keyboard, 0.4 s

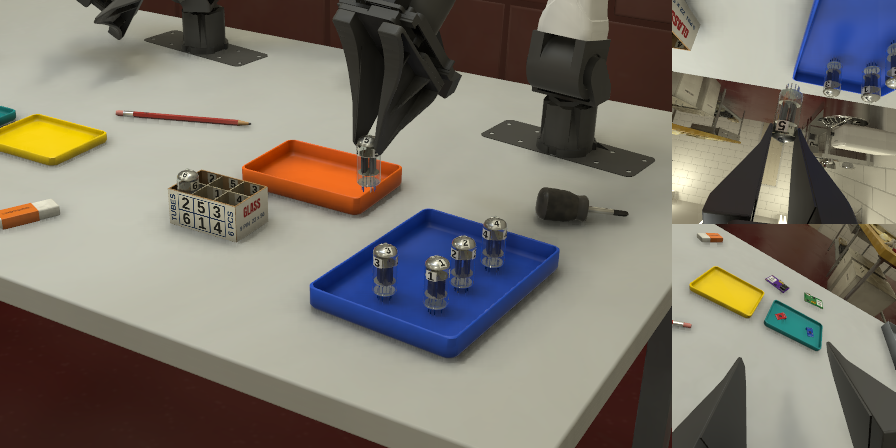R -339 389 1447, -44 35 -83, -79 -58 18, 75. L 35 380 939, -48 66 -58, 78 2 -63, 21. Camera 506, 0 45 90, 100 0 0

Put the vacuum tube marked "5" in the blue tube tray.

L> d45 f39 s28 q8 x2
